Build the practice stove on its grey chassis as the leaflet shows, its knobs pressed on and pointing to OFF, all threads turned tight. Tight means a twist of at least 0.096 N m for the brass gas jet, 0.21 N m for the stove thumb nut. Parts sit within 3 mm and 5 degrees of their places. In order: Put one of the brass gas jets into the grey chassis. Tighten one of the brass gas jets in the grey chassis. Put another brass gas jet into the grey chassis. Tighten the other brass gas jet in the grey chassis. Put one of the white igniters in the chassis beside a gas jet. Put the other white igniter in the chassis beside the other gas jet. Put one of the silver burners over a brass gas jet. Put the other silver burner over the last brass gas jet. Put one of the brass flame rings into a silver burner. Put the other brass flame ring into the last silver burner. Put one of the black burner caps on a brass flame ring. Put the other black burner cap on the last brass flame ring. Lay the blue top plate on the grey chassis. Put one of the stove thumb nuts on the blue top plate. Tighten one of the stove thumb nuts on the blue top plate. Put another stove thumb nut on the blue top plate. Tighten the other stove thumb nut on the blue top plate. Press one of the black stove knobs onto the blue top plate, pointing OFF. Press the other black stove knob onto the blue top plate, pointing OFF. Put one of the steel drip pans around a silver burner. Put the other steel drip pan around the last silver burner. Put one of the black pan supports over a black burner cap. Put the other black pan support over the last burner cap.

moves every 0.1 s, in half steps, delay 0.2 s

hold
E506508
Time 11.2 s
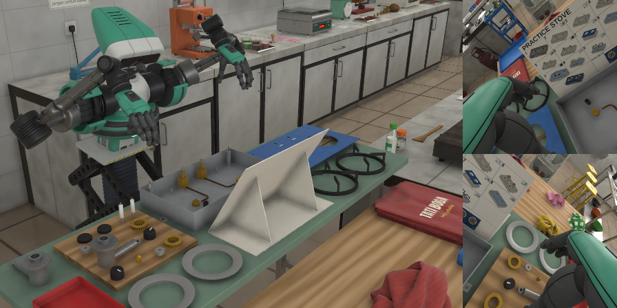C524 R436643603500600500577500436096t515488623i521606624m504606625r487607622l472604602e349646620 L500634702500600500424500565096t515512623i521394624m504394625r487393622l472396602e499622794

E519525
E530540
E530540
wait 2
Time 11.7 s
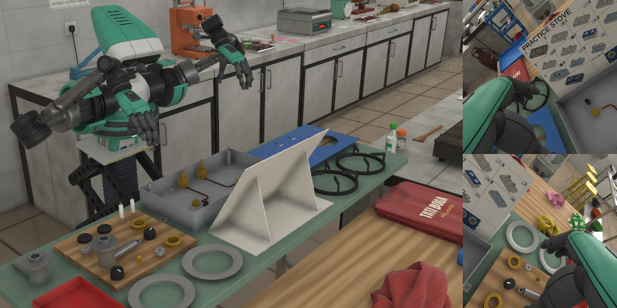C524 R436643603500600500577500436096t515488623i521606624m504606625r487607622l472604602e349646620 L500634702500600500424500565096t515512623i521394624m504394625r487393622l472396602e499623794

hold
hold
hold
hold
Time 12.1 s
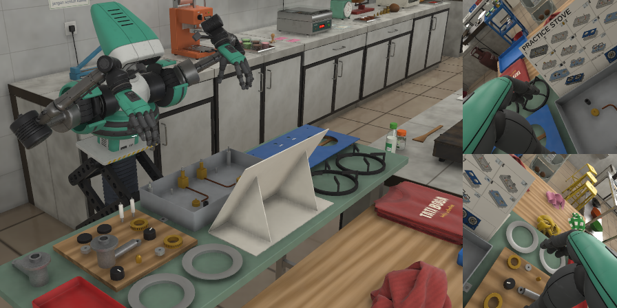C524 R436643603500600500577500436096t515488623i521606624m504606625r487607622l472604602e349646620 L500634702500600500424500565096t515512623i521394624m504394625r487393622l472396602e499622794

hold
Rm500499500
Ri498500500m500485500r500492501l500499501
Ri496500500m500453485r500462496l502480507
Ri495500500m501446465r502438471l505448498
Rm502461454r503449450l507439471
Ri498500500m502484466r503476452l505461452
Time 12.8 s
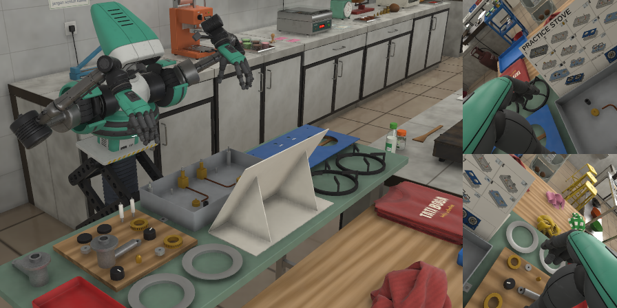C524 R436643603500600500577500436085t515488623i518605624m504570617r487578621l473590608e349646620 L500634702500600500424500565096t515512623i521394624m504394625r487393622l472396602e499622794

Rl502488465
Rr500500492l500501484
Rr500500498l501500497
Rt500505501i500495501m500500499l500501497 L512506508497498497500
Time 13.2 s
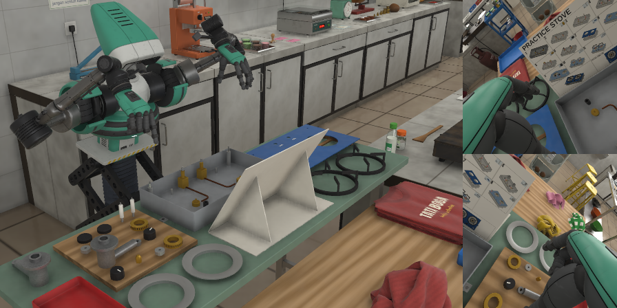C524 R436643603500600500577500436072t515488623i515605624m506544576r490540568l479538565e349646620 L500634702500600500424500565096t515512623i521394624m504394625r487393622l472396602e499622794

Rt500511502i500489502 L532516523494494492500
Rt500512501i500488501 L555526540488490486500
R500498503t500512500i500487500 L572534552485486482500
Rt500510500i500489500 L580540558485486479500
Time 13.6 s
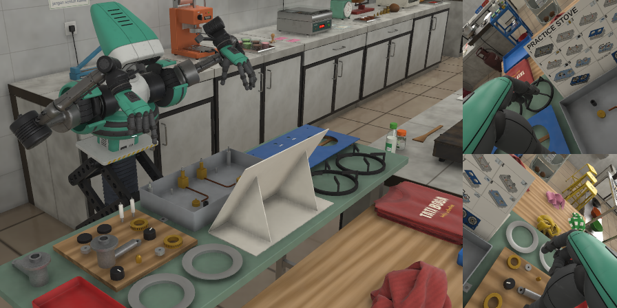C524 R436644603500600500577500436059t515496625i515597626m506544574r490540566l478539560e349646620 L505636705504600497422505563096t515512623i521394624m504394625r487393622l472396602e499625797

Rt500511500i500488500 L580540558486486478500
Rt500512500i500488500 L580540555486484478500
Rt500510500i500488500 L580540555486484478500
Rt500509500i500490500 L582542557486484478500
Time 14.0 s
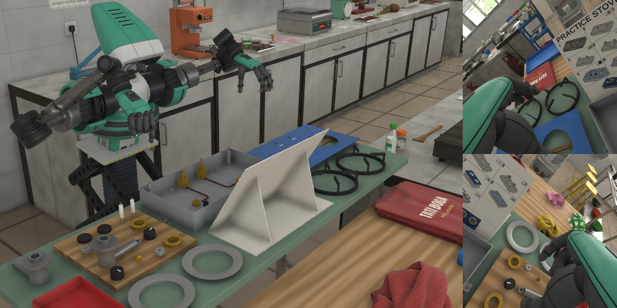C524 R436643603500600500577500436038t515510625i515581626m506544574r490540566l478539560e349646620 L522644717520597488419523553096t515512623i521394624m504394625r487393622l472396602e497637812

Rt500509500i500495500 L582542557488484476500
Rt500502499i500495499 L582542557488484476500
Rt501514496i502482495m500500498r500501498l501500498 L582542557489486475500
Rt500503500i500499500m499500500r500501500l501500500 L580542555488486473500
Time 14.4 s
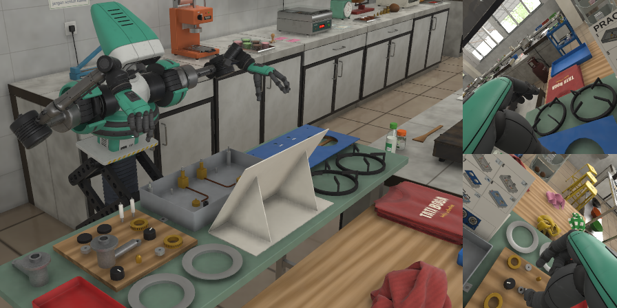C524 R436643603500600500577500436022t515520625i516570626m506544574r490540566l478539560e349646620 L538651726535592482418539542096t515512623i521394624m504394625r487393622l472396602e489647825

Rt500508499i500495499m500500499r500500499l500500499 L580542555488484473500e463526531
Rt499496501i498509502m500500501r500500501l500500501e506504500 L579540554491484474500e473524520
Rt500497501i499506501 L578540552492486475500
L567530546492488478500
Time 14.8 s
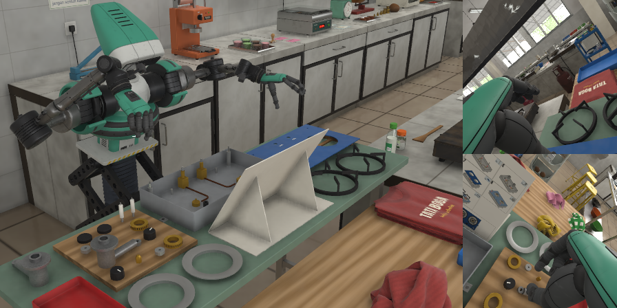C524 R436643603500600500577500436010t515528623i516563624m506544573r490540565l479539559e349646620 L556660738553582479423557530096t515512623i521394624m504394625r487393622l472396602e480654834

L551528536494490484500
L531516521498494488500
hold
L503500503
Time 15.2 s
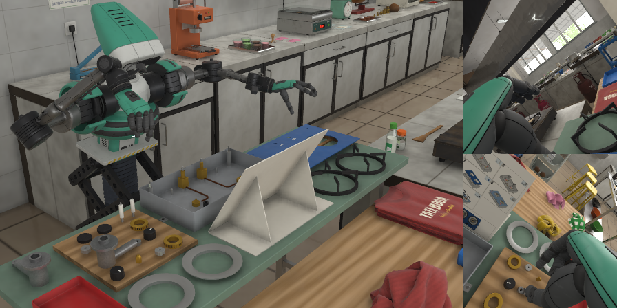C524 R436643603500600500577500436016t515525624i515569625m506544574r490540566l479539560e349646620 L571667748567571480431570519096t515512623i521394624m504394625r487393622l472396602e477656836

L500498500500498500500
hold
hold
hold
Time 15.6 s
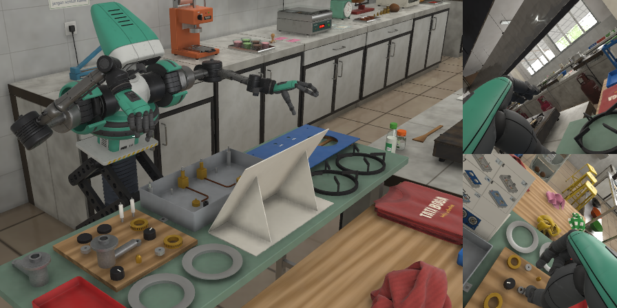C524 R436643603500600500577500436016t515525624i515569625m506544574r490540566l479539560e349646620 L572668748568571481432571519096t515512623i521394624m504394625r487393622l472396602e477656836

hold
R503500503503500497500
R508502509506500495500e498494501
R516504516512500493500e491494502
R521506525518500490500e496498501
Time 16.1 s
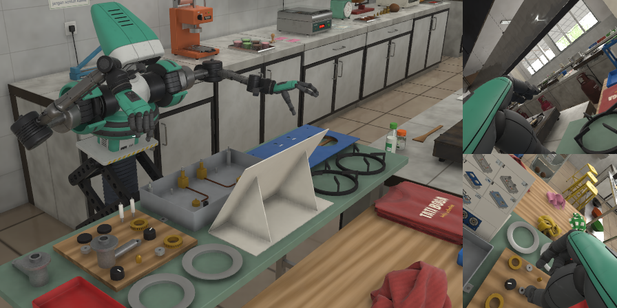C524 R437644604501600501577500436016t515525624i515569625m506544574r490540566l479539560e349646620 L572668748568571481432571519096t515512623i521394624m504394625r487393622l472396602e478656836

R526508531524502485500e496500501
R531506540531502481500e491498502
R533504545539504481500e491496502
R535502551544506478500e491498502
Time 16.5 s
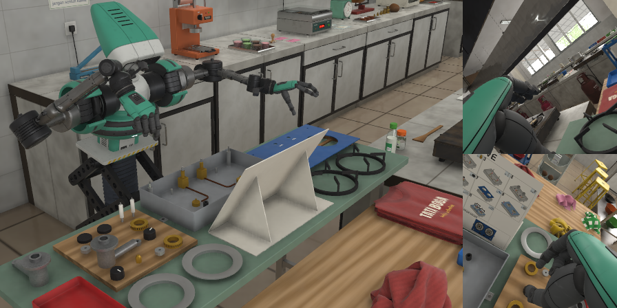C524 R442645610510598515576502435016t515525624i515569625m506544574r490540566l479539560e348646620 L572668748568571481432571519096t515512623i521394624m504394625r487393622l472396602e478656836

R538496554553510476500e491500502
R539488559563512476500e488504502
R537480560572514476500e491502502
R536470556581518479500e487498503
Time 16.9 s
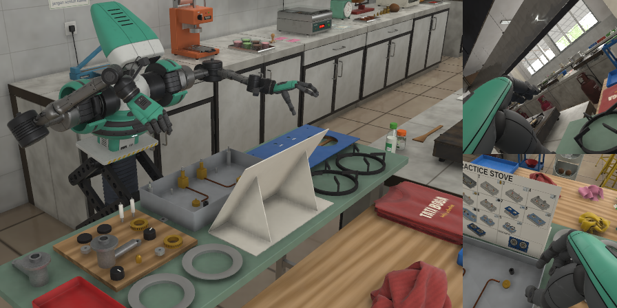C524 R450644622526585547574513434016t515525624i515569625m506544574r490540566l479539560e347645620 L572668748568571481432571519096t515512623i521394624m504394625r487393622l472396602e478656836

R536458549591522481500e483500504
R532450535598528483500e483502504
R531442518606530487500e483504504
R529434497616532489500e483502504
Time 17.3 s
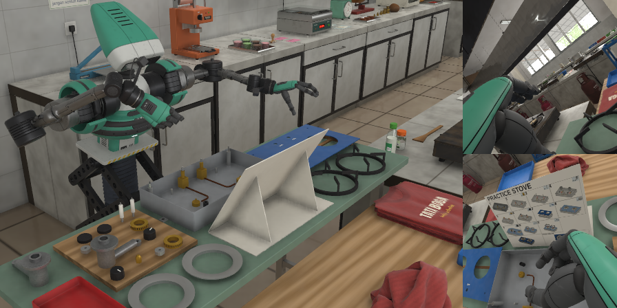C524 R459636635545539580569541441016t515525624i515569625m506544574r490540566l479539560e344645621 L572668748568571481432571519096t515512623i521394624m504394625r487393622l472396602e478656836

R525432471621532492500e483500504
R522434448624532495500e485502504
R518438428625532494500e487502503
R515448412621530492500e488498502
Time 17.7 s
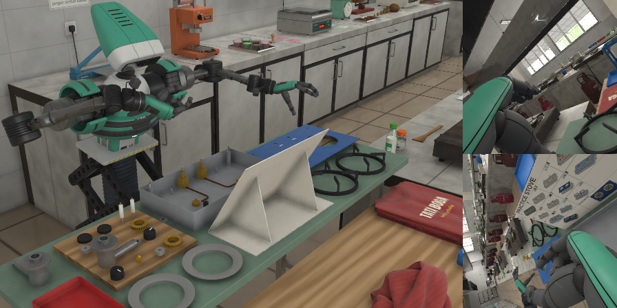C524 R465619632564468570563574476016t515525624i515569625m506544574r490540566l479539560e341645622 L572668748568571481432571519096t515512623i521394624m504394625r487393622l472396602e478656836

R509458399619530492500e494500502
R504472387616530492500e494498500
R498492379613532491500e500500500
R492514376609534492500e500498497
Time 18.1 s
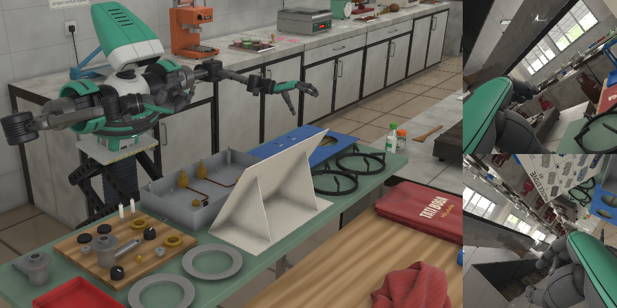C524 R468607610570429506567568529016t515525624i515569625m506544574r490540566l479539560e339645623 L572668748568571481432571519096t515512623i521394624m504394625r487393622l472396602e478656836

R488534377604536496500
R482554385602536500500
R476574400599534503500e503494500
R474592420597532507500e503498497
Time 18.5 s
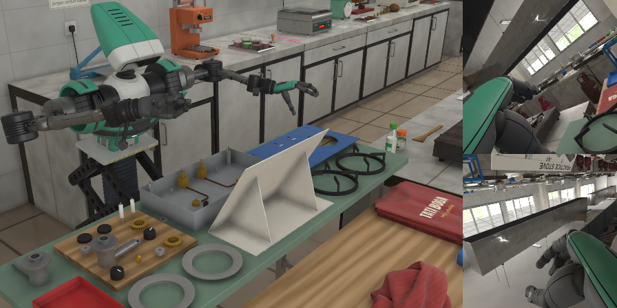C524 R466613581560449438580532551016t515525624i515569625m506544574r490540566l479539560e339644623 L572668748568571481432571519096t515512623i521394624m504394625r487393622l472396602e478656836

R471604441596532511500e503498497
R469608466592528514500e504492499 Le501498502
R467610489591526515500e504492502
R466606510588522518500e504492499 Le500508500
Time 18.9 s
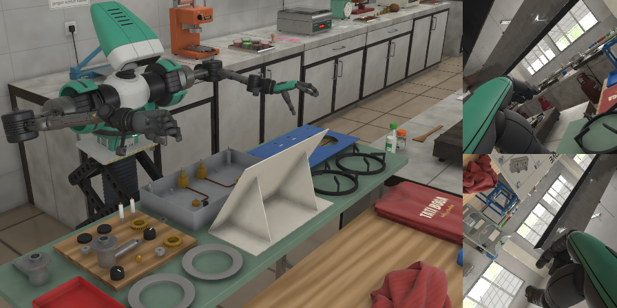C524 R460635564543508410590503543016t515525624i515569625m506544574r490540566l479539560e340644623 L572668748568571481432571519096t515512623i521394624m504394625r487393622l472396602e478655836

R468600530584518519500e506494500
R466588544579514520500e501496502
R460574549573512522500e501494502
R452562546567510524500e501492502
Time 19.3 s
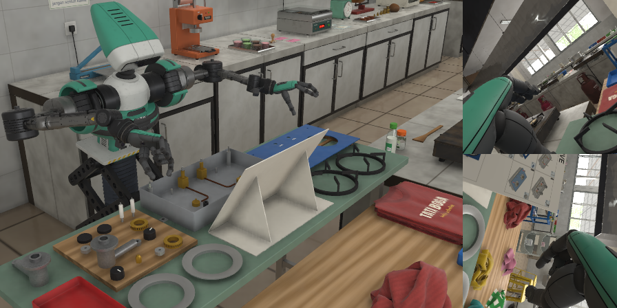C524 R452659568525565428596492527016t515525624i515569625m506544574r490540566l479539560e340642623 L572668748568571481432571519096t515512623i521394624m504394625r487393622l472396602e478656835

R443552535560506525500e498498501
R432542518552500524500e498500501
R421536499544496521500e493500504 L500500500
R413526484535492517500
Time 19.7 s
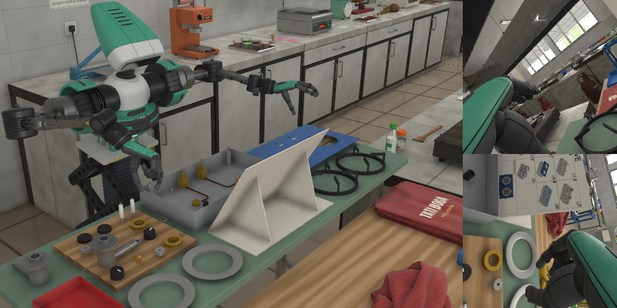C524 R441673578508593465598498519016t515525624i515569625m506544574r490540566l479539560e340641623 L572668748568571481432571519096t515512623i521394624m504394625r487393622l472396602e478656836

R415520480529490512500
R425514482522488508500
R437510485518488503500
R450504490514490501500
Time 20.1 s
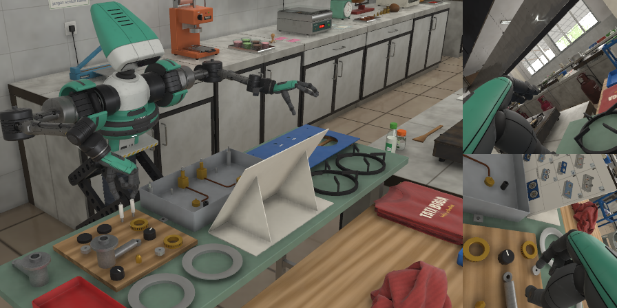C524 R424679577499599489597503525016t515525624i515569625m506544574r490540566l479539560e338642623 L572668748568571481432571519096t515512623i521394624m504394625r487393622l472396602e478656836

R461502494510492499500
R472502495507494499500e498498504
R483500496e501494502
R493500498503498500500
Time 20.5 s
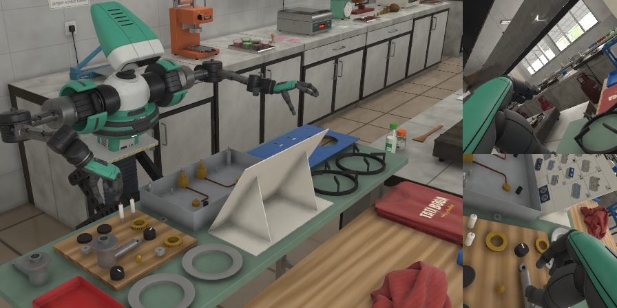C524 R414680575500600498595501532016t515525624i515569625m506544574r490540566l479539560e336644624 L572668748568571481432571519096t515512623i521394624m504394625r487393622l472396602e478656836

hold
hold
R500498500
hold
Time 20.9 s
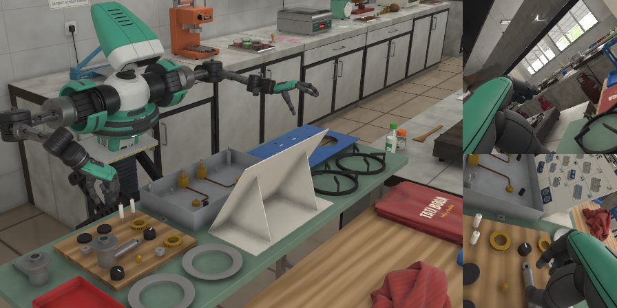C524 R412680575500600500594500534016t515525624i515569625m506544574r490540566l479539560e336643624 L572668748568571481432571519096t515512623i521394624m504394625r487393622l472396602e478657836

hold
R501520504500486500500
R501544507500470500500
R500558506500464500500
R503560503500462500500
R501560502500462500500
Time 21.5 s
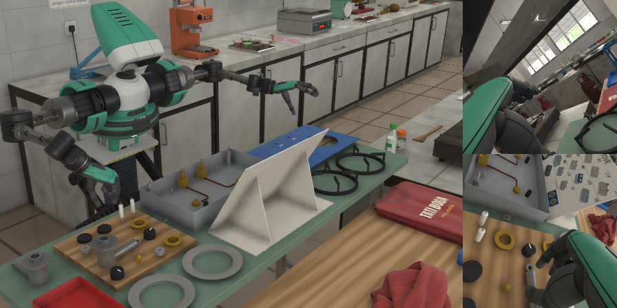C524 R412684576500600500590500543016t515525624i515569625m506544574r490540566l479539560e338644623 L572668749568571481432571519096t515512623i521394624m504394625r487393622l472396602e478656836

R500560500500462500500
R498554501500466500500
R498546501500470500500e533504493
R500528500500482500500
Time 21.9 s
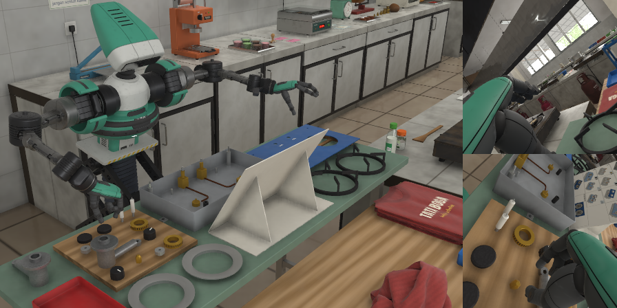C524 R413697576500600500575500566016t515525624i515569625m506544574r490540566l479539560e345646621 L572668748568571481432571519096t515512623i521394624m504394625r487393622l472396602e478656835

hold
hold
R498498501
hold
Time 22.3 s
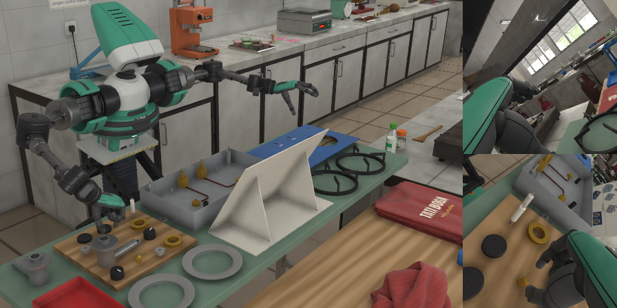C524 R413704576500600500565500576016t515525624i515569625m506544574r490540566l479539560e350647619 L572668748568571481432571519096t515512623i521394624m504394625r487393622l472396602e478656835

R500502500
R499516498500504500500
R499532498500508500500
R499536498498508501500
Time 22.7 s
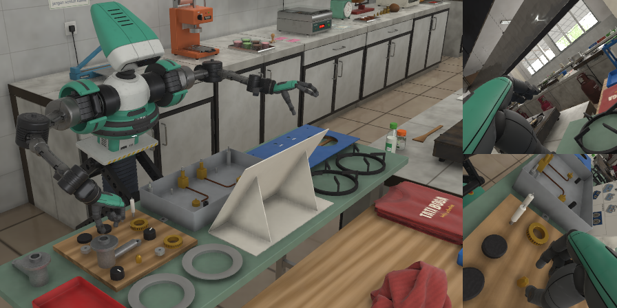C524 R413704576500600500565500576016t515525624i515569625m506544574r490540566l479539560e350647619 L572668748568571481432571519096t515512623i521394624m504394625r487393622l472396602e478656836

R500532500
R500528500499502498500
R500524500
R500516500
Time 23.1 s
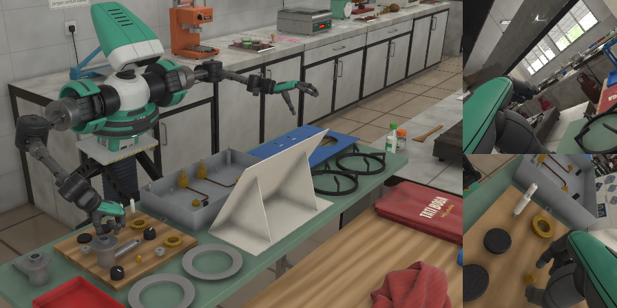C524 R412711576499600500568501573016t515525624i515569625m506544574r490540566l479539560e349649619 L572668748568571481432571519096t515512623i521394624m504394625r487393622l472396602e478656835

hold
hold
hold
Rt500506500i500496500
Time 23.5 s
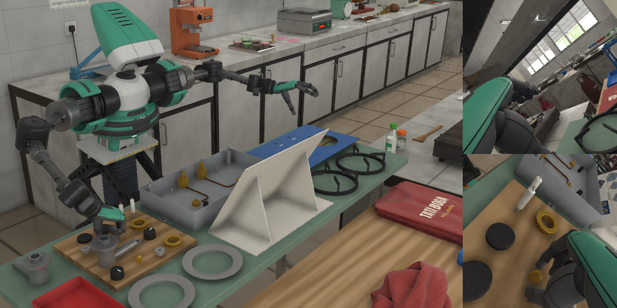C524 R413714575500600499569500573016t515525624i515569625m506544574r490540566l479539560e349650619 L572668748568571481432571519096t515512623i521394624m504394625r487393622l472396602e478656836

hold
Rt500505500i500496500
Rt500504500i500496500
Rt499504500i500496500
Rt499504500i500496500
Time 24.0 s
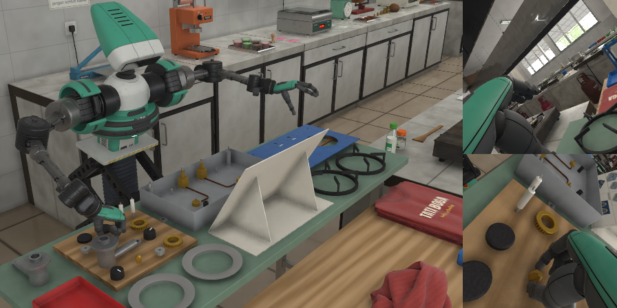C524 R413714575500600499569500573008t516531624i515565625m506543574r490540566l479539560e349650619 L572668748568571481432571519096t515512623i521394624m504394625r487393622l472396602e478656836

Rt500501500i500499500
Rt501505498i501495498r500500499l500500499
Rt502511496i502489496m500500497r500500497l500500497
Rt502514495i502486495
